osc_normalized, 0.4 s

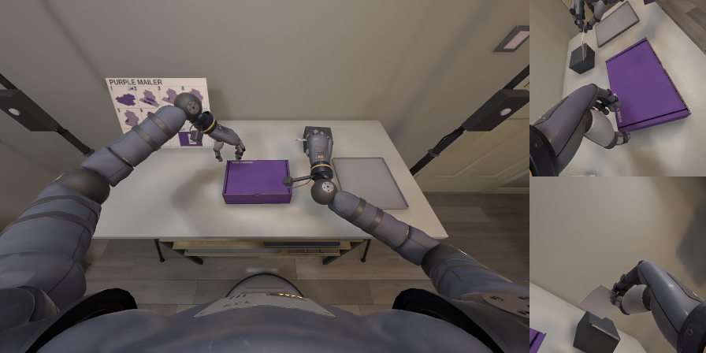R 599 -160 479, 86 -4 -50, 50 1 86, 0, tips 15 41 124, 21 52 126, 4 52 125, -12 49 121, -28 49 109. L 559 132 426, -8 12 -99, -21 97 14, 47, tips 15 -16 125, 21 -78 125, 4 -78 125, -12 -78 122, -28 -81 109. Base. Head 0 54. Camera 123 0 920, 58 0 -81, 0 -100 0

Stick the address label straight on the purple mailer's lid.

[-0.332, 0.510, 0.025, -0.052, 0.003, 0.078, 1.00, -0.001, -0.010, 0.004, 0.000, 0.000, 0.000, 0.000, 0.000, 0.000, 0.000, 0.000, 0.000, 0.000, 0.000, 0.000, 0.000, 0.000, 0.000, 0.000, 0.000, 0.000, 0.02, 0.000, 0.000, 0.000, 0.000, 0.000, 0.000, 0.000, 0.000, 0.000, 0.000, 0.000, 0.000, 0.000, 0.000, 0.000, 0.000, 0.000, 0.000, 0.000, 0.000]
